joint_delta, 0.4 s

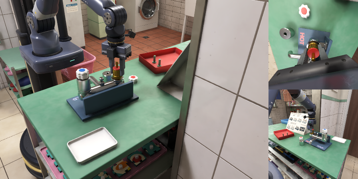R joints -11 47 66 0 67 78, 595 105 119, 0 0 -100, 92 38 1, 35. Torso joints 525. Base. Camera 1280 -358 552, -66 53 -54, 63 78 1

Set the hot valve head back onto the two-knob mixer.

R504497504504499972466 B500500500
